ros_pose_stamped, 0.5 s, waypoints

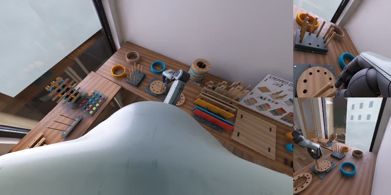R 607 -107 975, 2 -1 -100, 91 42 2, 3, tips 19 45 149, 31 67 150, 8 68 150, -13 48 77. Base. Head 5 64. Camera 92 6 1712, 43 4 -90, 9 -100 0
pose: {position: {x: 0.6070, y: -0.1071, z: 0.9752}, orientation: {x: 0.538, y: 0.843, z: 0.003, w: 0.012}}
gripper: {position: 0.0027}
thumb: {thumb_x: 0.0191, thumb_y: 0.0454, thumb_z: 0.1490}
index: {index_x: 0.0306, index_y: 0.0668, index_z: 0.1501}
middle: {middle_x: 0.0081, middle_y: 0.0676, middle_z: 0.1498}
ring: {ring_x: -0.0132, ring_y: 0.0483, ring_z: 0.0768}
base: {forward: 0.0000, left: 0.0000, turn_left: 0.000}
head: {pan: 0.094, tilt: 1.119}

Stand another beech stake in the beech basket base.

pose: {position: {x: 0.6070, y: -0.1070, z: 0.9748}, orientation: {x: 0.538, y: 0.843, z: 0.003, w: 0.012}}
gripper: {position: 0.0060}
thumb: {thumb_x: 0.0191, thumb_y: 0.0433, thumb_z: 0.1491}
index: {index_x: 0.0306, index_y: 0.0678, index_z: 0.1501}
middle: {middle_x: 0.0081, middle_y: 0.0686, middle_z: 0.1498}
ring: {ring_x: -0.0132, ring_y: 0.0483, ring_z: 0.0767}
base: {forward: -0.0003, left: 0.0000, turn_left: 0.000}
